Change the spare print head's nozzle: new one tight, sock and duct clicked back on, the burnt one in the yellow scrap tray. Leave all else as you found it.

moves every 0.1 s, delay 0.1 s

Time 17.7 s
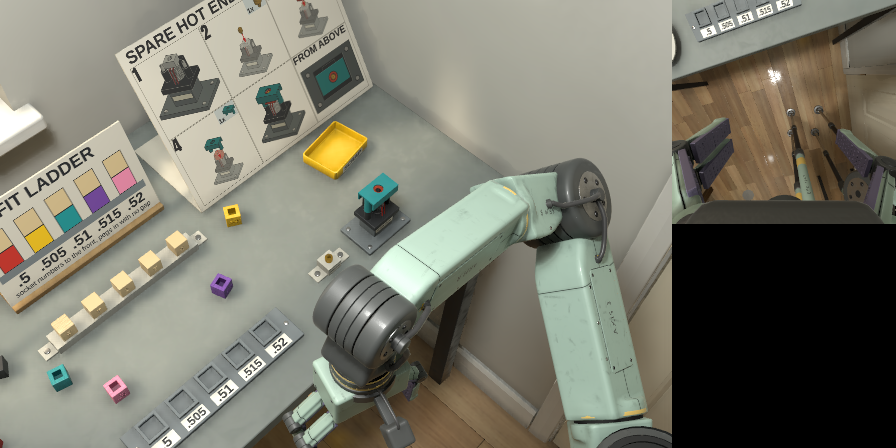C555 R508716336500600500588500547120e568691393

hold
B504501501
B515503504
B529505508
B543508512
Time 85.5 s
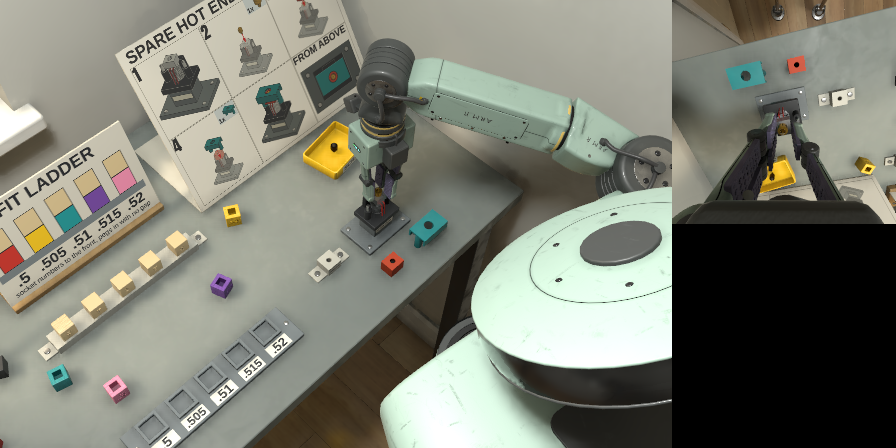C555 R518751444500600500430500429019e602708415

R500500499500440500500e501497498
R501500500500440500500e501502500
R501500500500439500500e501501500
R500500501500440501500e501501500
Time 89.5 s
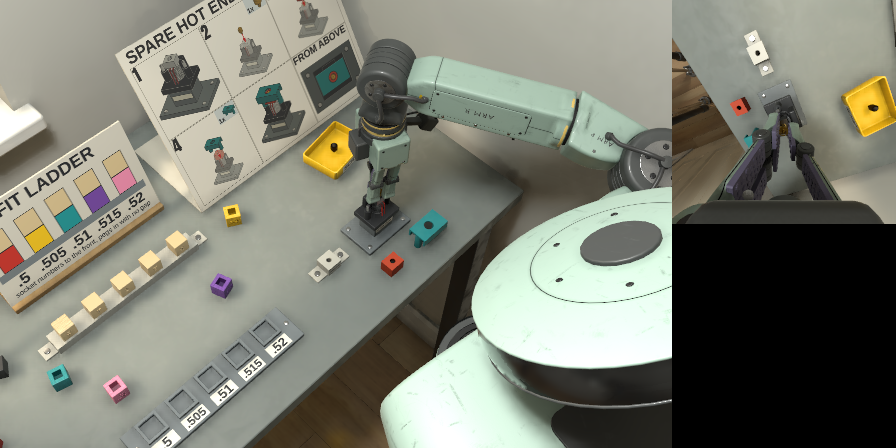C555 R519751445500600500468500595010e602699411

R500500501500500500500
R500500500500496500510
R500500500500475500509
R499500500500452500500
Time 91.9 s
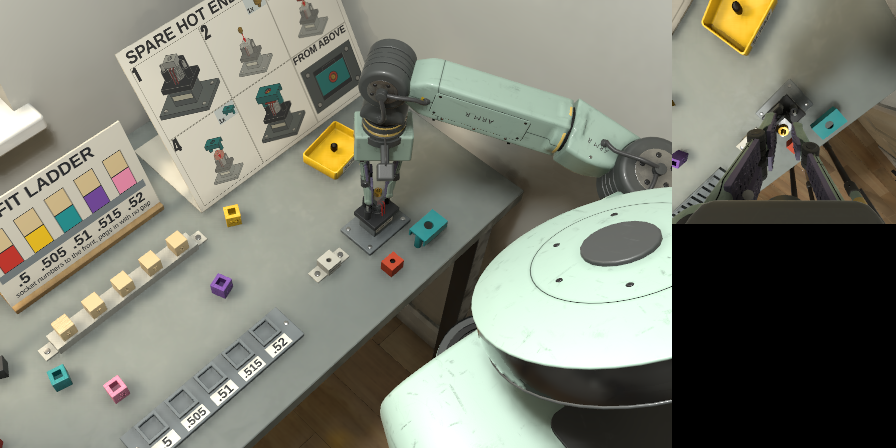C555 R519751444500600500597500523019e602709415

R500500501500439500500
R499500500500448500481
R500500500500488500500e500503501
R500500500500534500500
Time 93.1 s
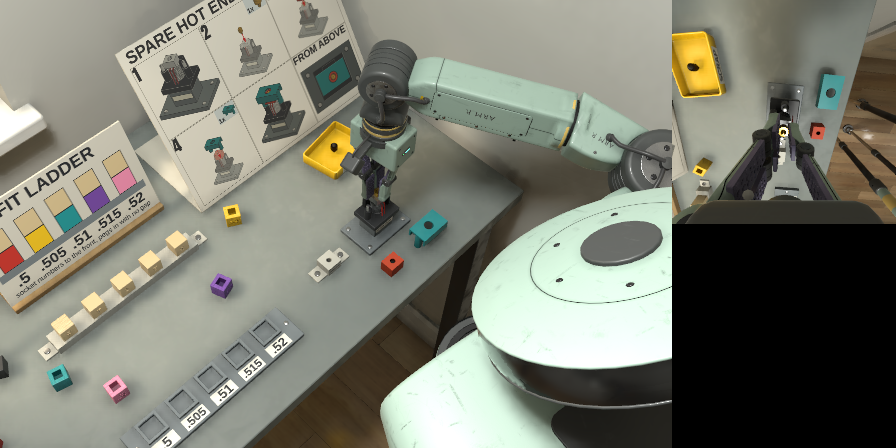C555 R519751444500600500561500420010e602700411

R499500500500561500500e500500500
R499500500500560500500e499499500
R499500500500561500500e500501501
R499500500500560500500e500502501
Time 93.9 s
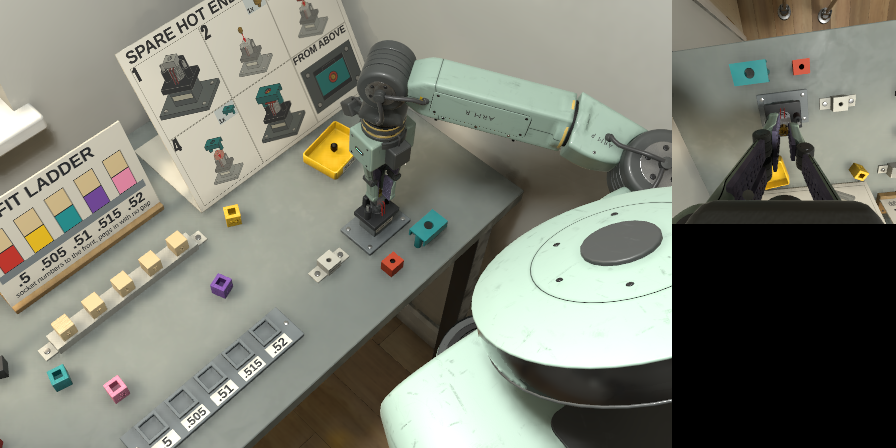C555 R519751444500600500409500458010e602700412

R499500501500562500500e499498499
R499500501500562500500e500500500
R500500501500562500500e499500501
R500500501500560500500e500499500
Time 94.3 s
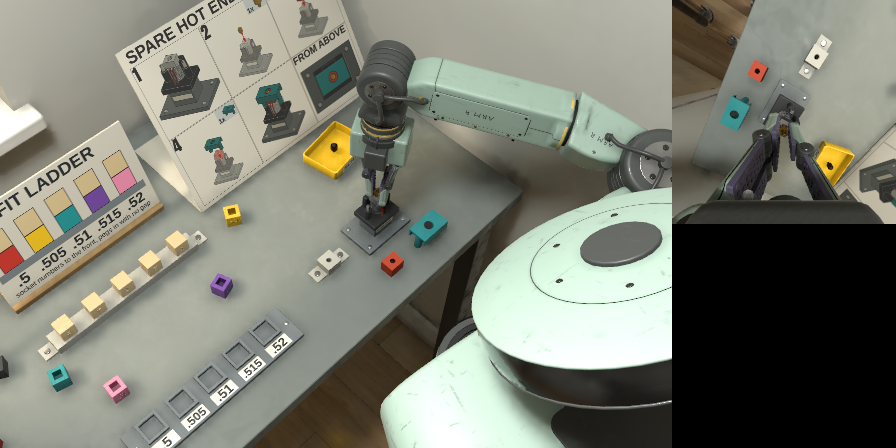C555 R519751444500600500411500546010e602700412

R500500501500560500500e500501501
R500500501500558500500e500498499
R500500501500536500500
R500500501500515500500
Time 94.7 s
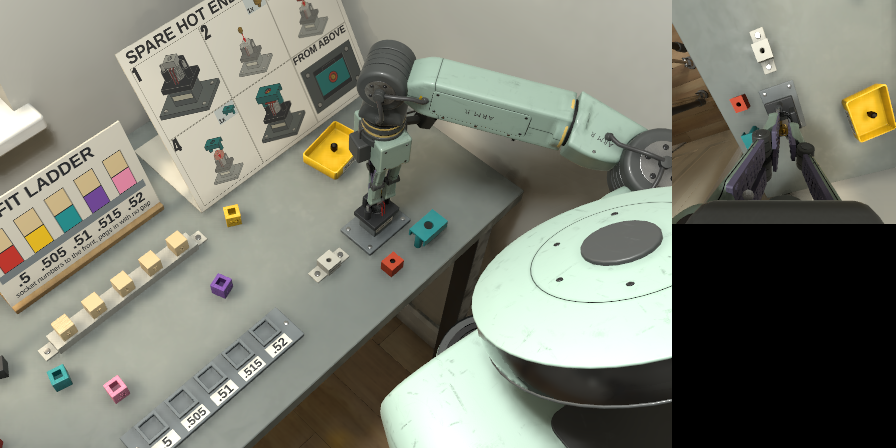C555 R519751445500600500466500594010e602699411

hold
hold
R499500500500500500512
hold
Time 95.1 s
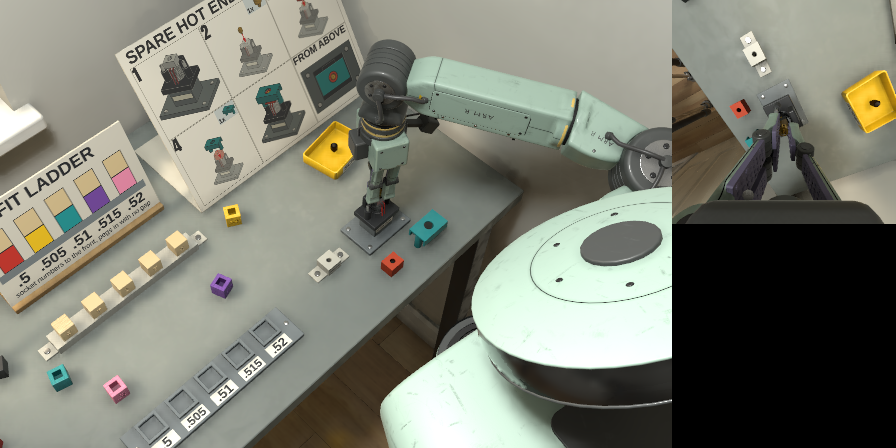C555 R519751445500600500469500595011e602699411

hold
hold
R501499500500498500500
R501492500500489500500
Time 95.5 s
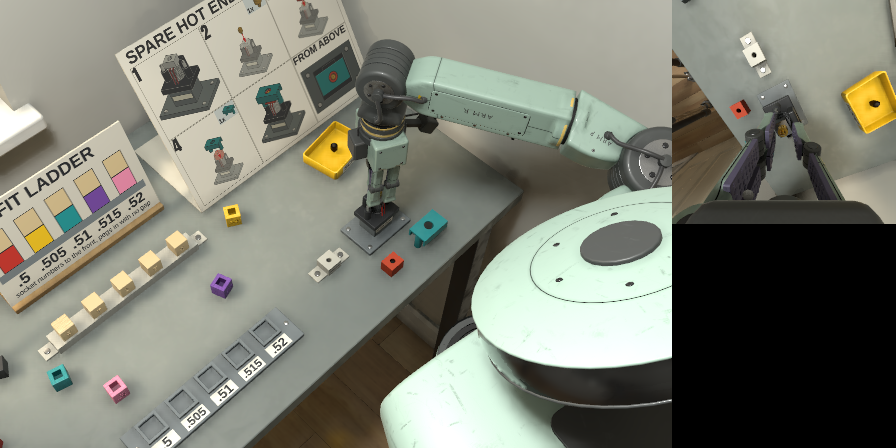C555 R518751445500600500468500595022e602699411

R500485500500478500500
R501480497500465500500
R502480494500453500522e501515507
R503487489500447500500
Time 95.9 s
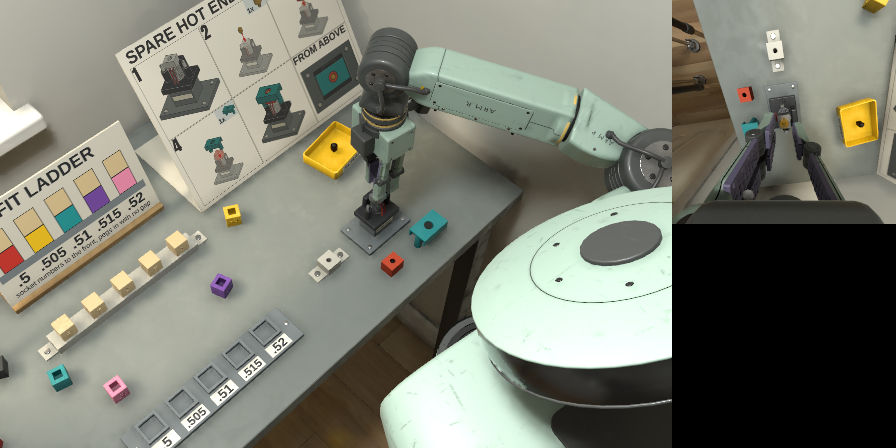C555 R519744443500600500427500568022e602702413

R504496486500446500500e505509500
R505499484500444500500e507503495
R505499484500445500500e508500493
R505501484500445500500e508500493
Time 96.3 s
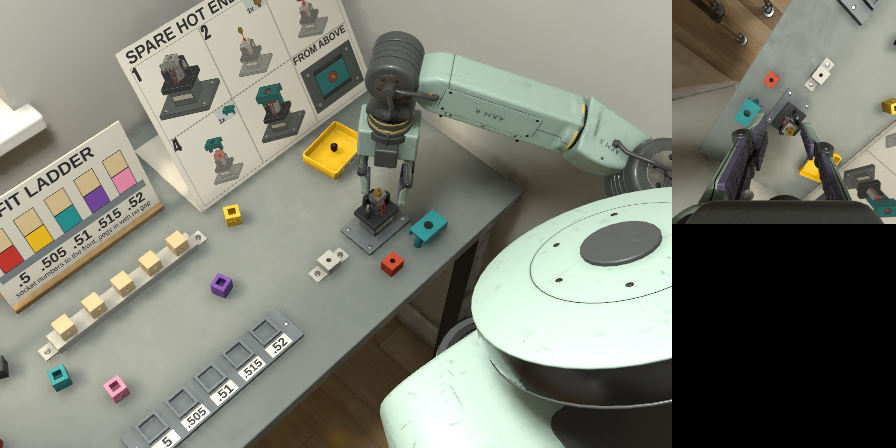C555 R521742437500600500400500494044e605705412

R505501485500445500500e507499493
R505501485500445500500e507500493
R504502486500444500500e506501494
R504504488500445500500e506502495
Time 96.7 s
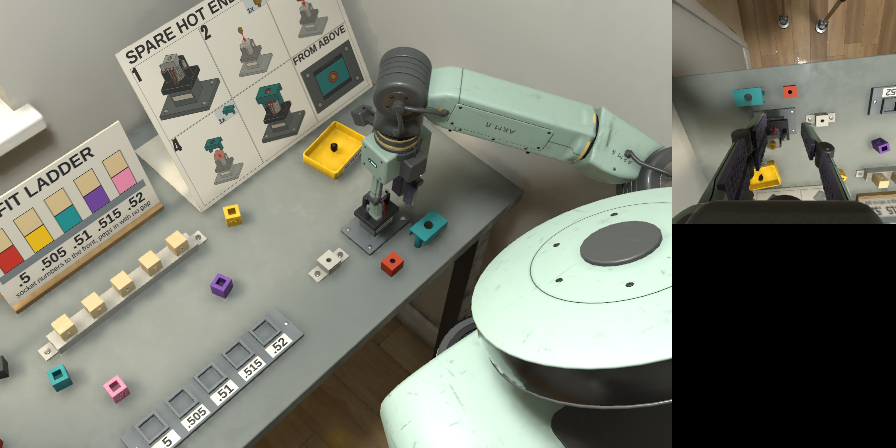C555 R523743431500600500436500423044e608705409

R504506489500444500500e506502495
R503507490500444500500e506500494
R502509491500444500500e504505498
R502510493500444500500e504507499
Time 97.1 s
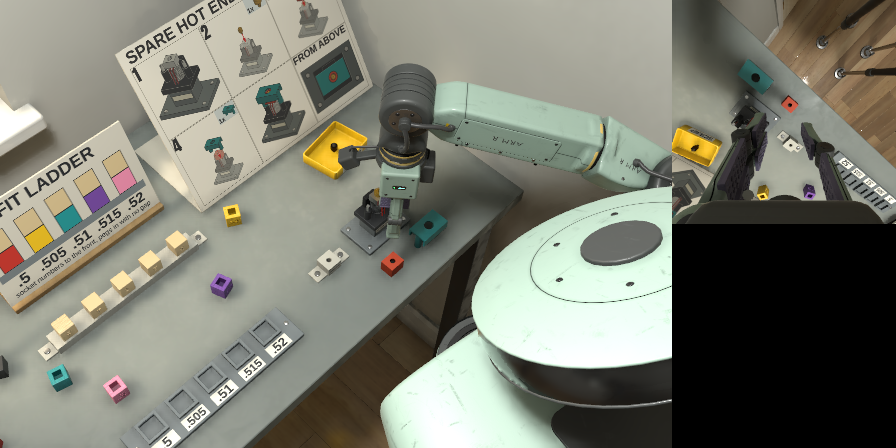C555 R524746426500600500513500401044e610706407

R502512494500444500500e504504497
R502513496500444500500e503507499
R501515497500444500500e502508501
R500517498500444500500e502504499
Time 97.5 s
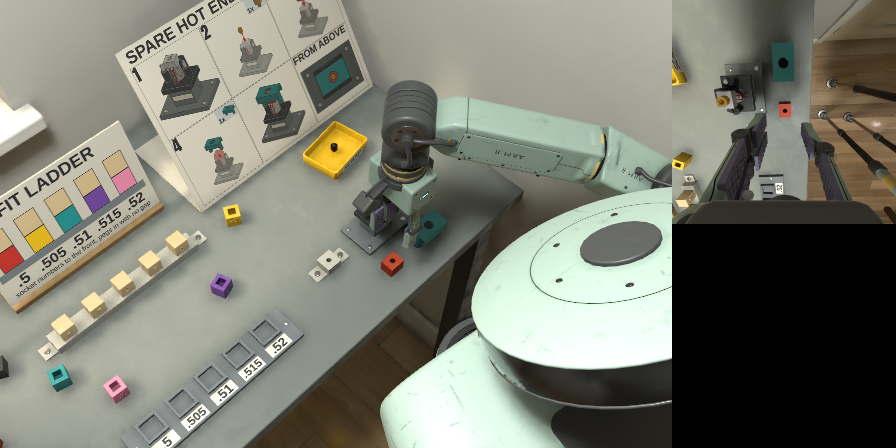C555 R525752424500600500581500441044e612709407

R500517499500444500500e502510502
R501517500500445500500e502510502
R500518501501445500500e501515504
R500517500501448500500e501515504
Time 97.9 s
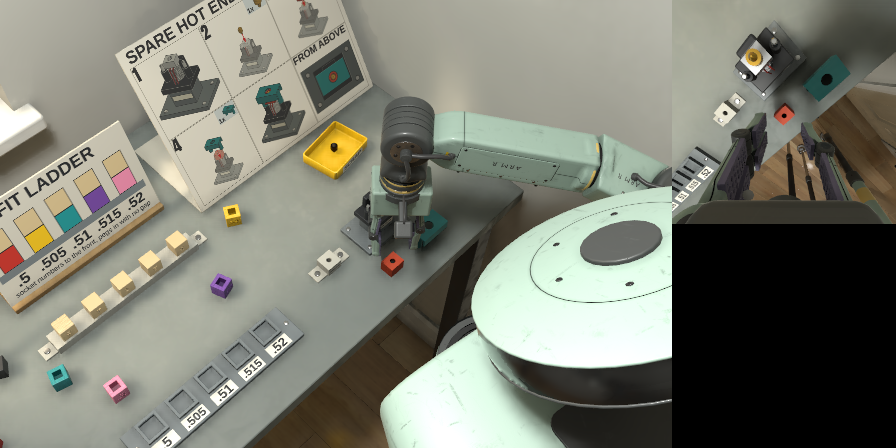C555 R525759424500600500598500520044e612714408

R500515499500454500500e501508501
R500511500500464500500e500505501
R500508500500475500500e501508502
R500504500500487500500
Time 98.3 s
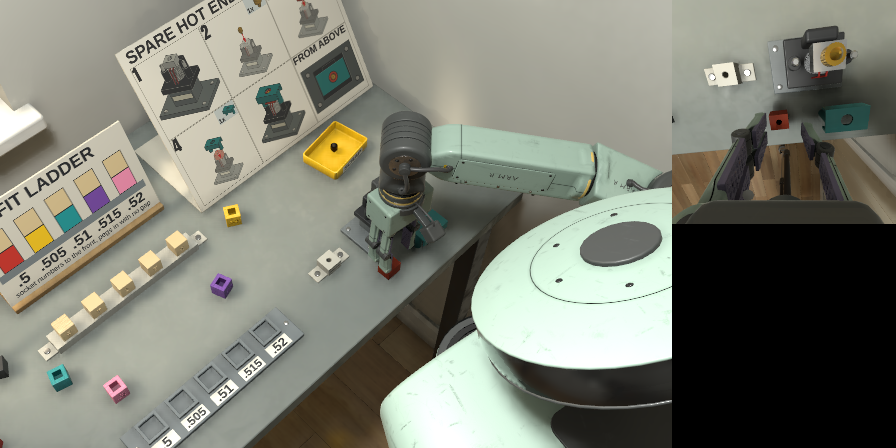C555 R525764424500600500573500568044e613718408

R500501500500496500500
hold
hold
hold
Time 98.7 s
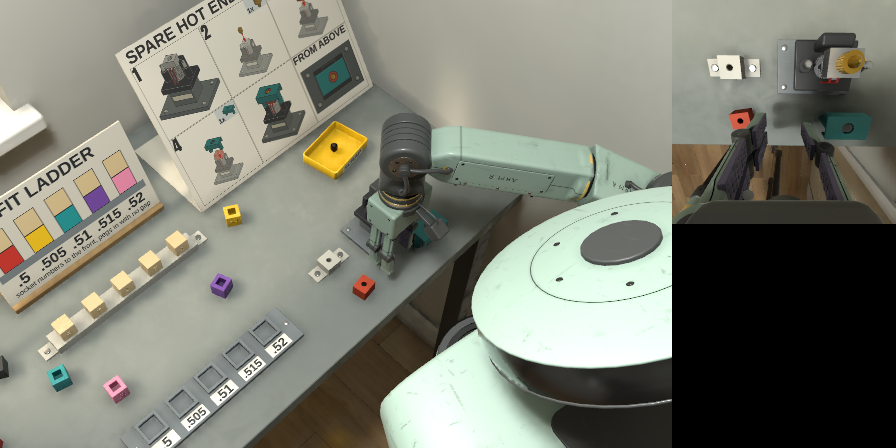C555 R525765424500600500571500571044e613718409

R497500497500513500500
R493500494500526500500
R489500491500538500500
R487500489500546500500
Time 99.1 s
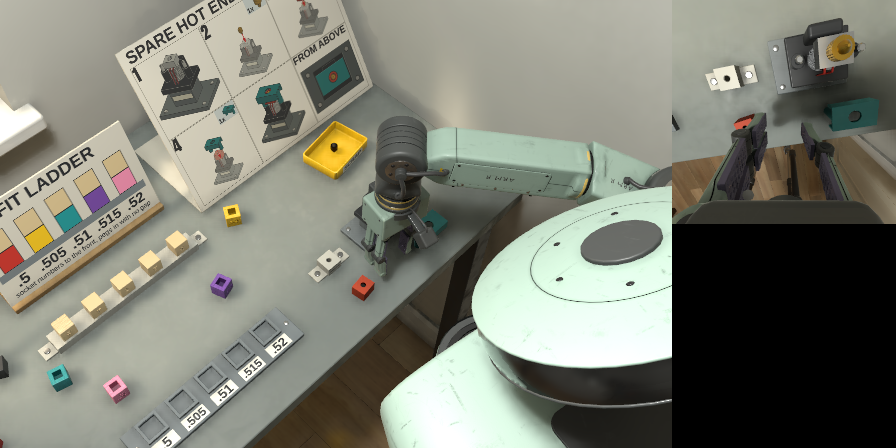C555 R522765422500600500590500543044e611713409

R486500488500551500500
R487500488500551500500
R487500489500549501500e490486503
R488499490500545501500e491493505
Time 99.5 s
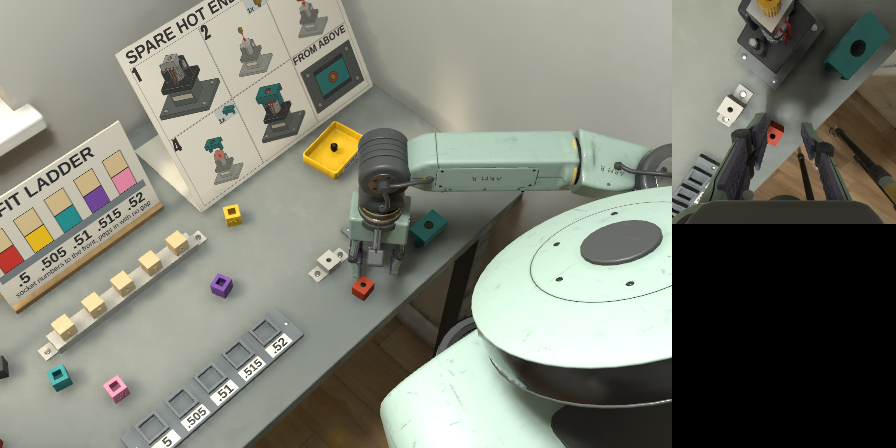C555 R516765417500600500596500471044e606703409

R490500492499535501500e493503508
R494500495499523500500e495505507
R497500497500513500500e498504504
hold
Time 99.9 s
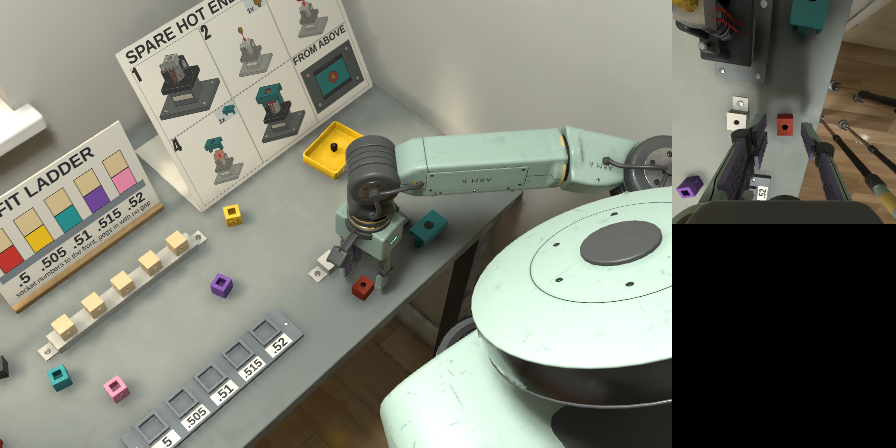C555 R513765415500600500578500437044e604703412

R500500500
hold
hold
hold
R500500499500486500500
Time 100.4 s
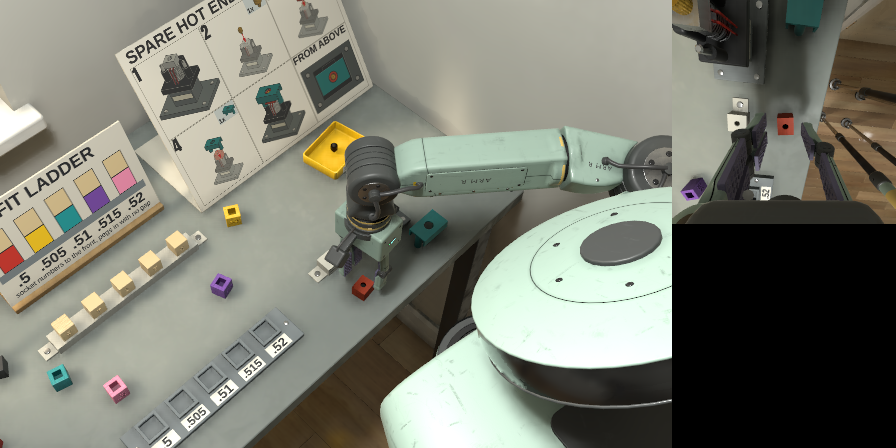C555 R513765415500600500578500437044e604704412

R500500499500470500500
R499500499500457500500
R499500499500450500500
R499500499500446500500
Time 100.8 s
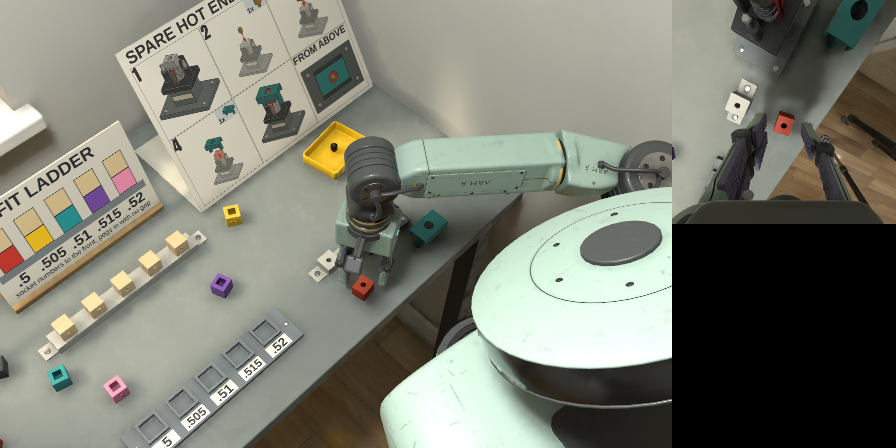C555 R513764414500600500600500490044e603713416

R499500499500446500500
R499500498501446500500e497510505
R500501498501450500500e499499500
R500500499500461500500
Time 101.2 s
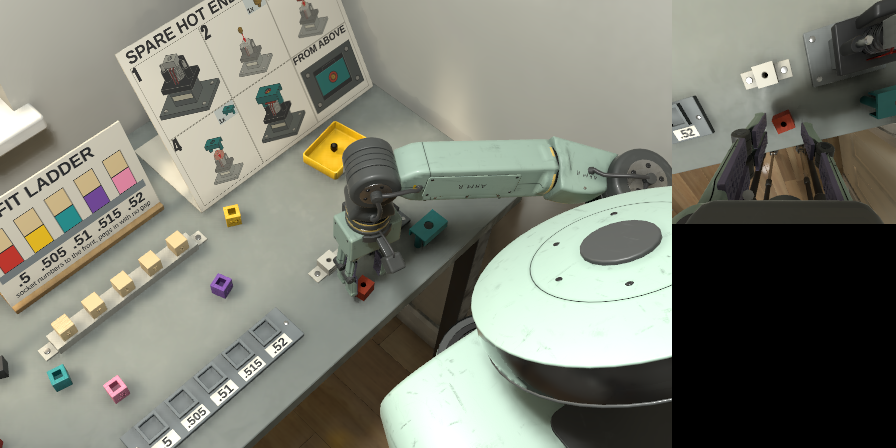C555 R513765413499600500578500562044e602718418

R500500500500472500500
R500500500500486500500
hold
R500500500
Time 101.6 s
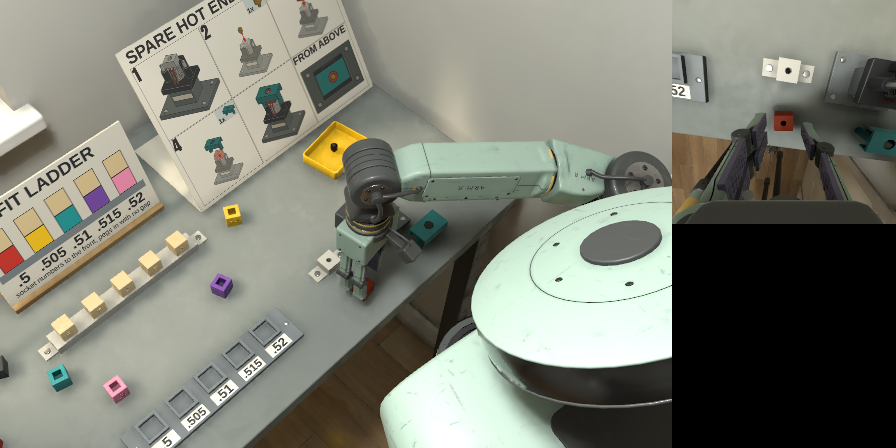C555 R513765413499600500560500580044e602721419

R500500500500500500500
hold
R500502500
R500510500
R499517500
R500519500
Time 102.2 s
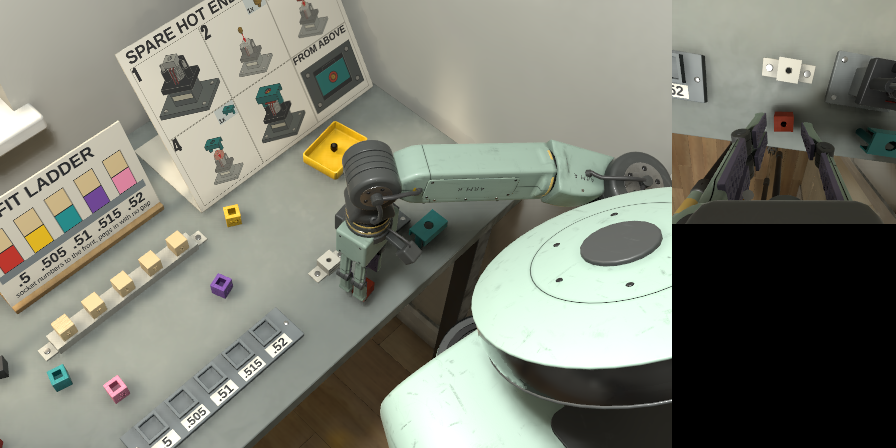C555 R513767413500600500560500580044e602723420

R500516500
R500509500
hold
R500500500
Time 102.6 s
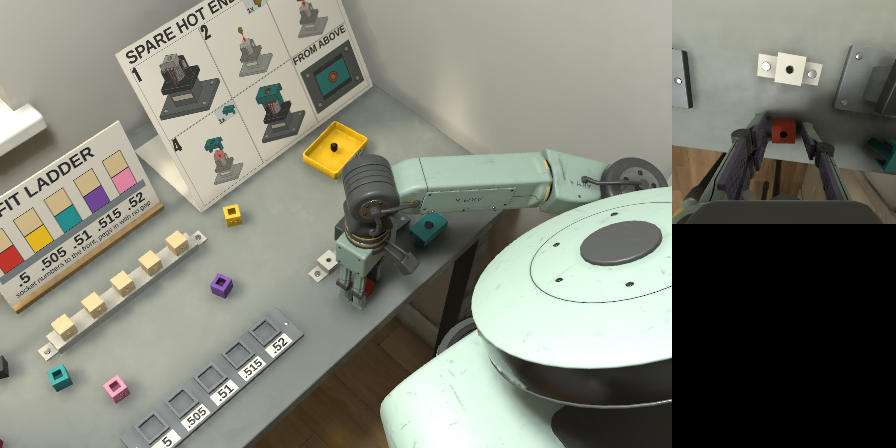C555 R513773413499600500560500580044e602725420

R500500500500500500477
hold
hold
hold
hold
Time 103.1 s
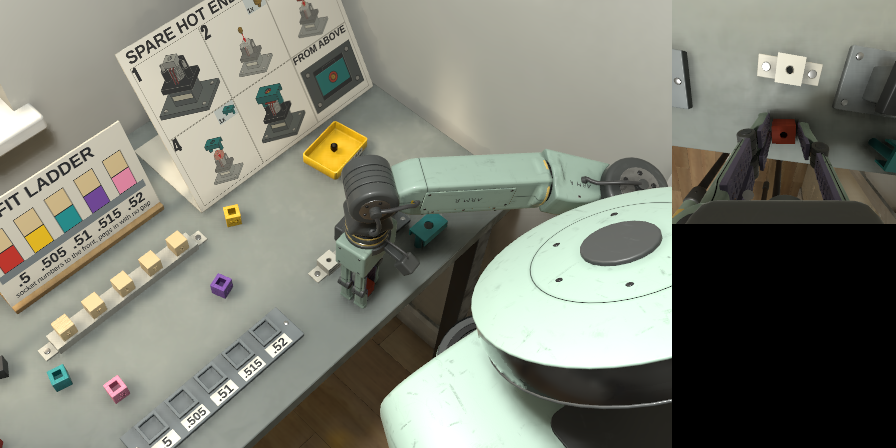C555 R513773413499600500560500580028e602725420

hold
hold
hold
R500488500500500500496
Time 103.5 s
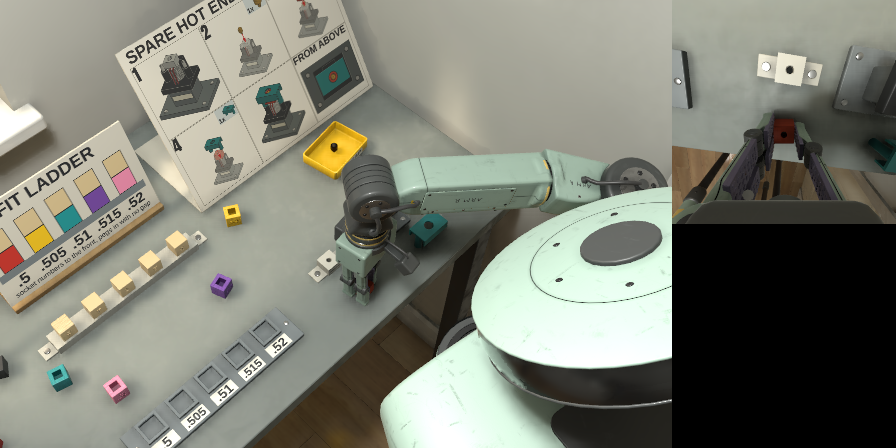C555 R513773413500600500560500580024e602725420

R500475500500501500500
R500463499500504499500e499463494
R500454500500506499500e500450488
R500448503500508500500e499456487
